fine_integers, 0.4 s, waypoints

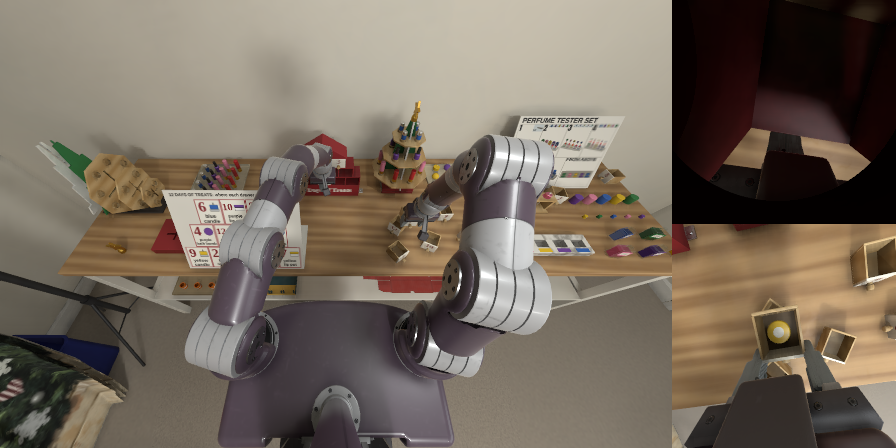R 452 -269 119, 26 0 -97, 0 -100 0, 52. L 645 49 87, 25 1 -97, 0 -100 -1, 4. Base. Head 0 57. Camera 12 -1 787, 54 0 -84, 0 -100 0
45245,-26894,11935,-31128,-14,-4140,5180,64537,4932,8711,-31084,-56,-3871,351,0,0,0,-13,9941

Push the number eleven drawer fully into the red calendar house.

46447,-25295,11892,-31106,-217,-4106,4203,64167,4827,10621,-31152,-6,-4005,674,-5,-25,0,-9,9941
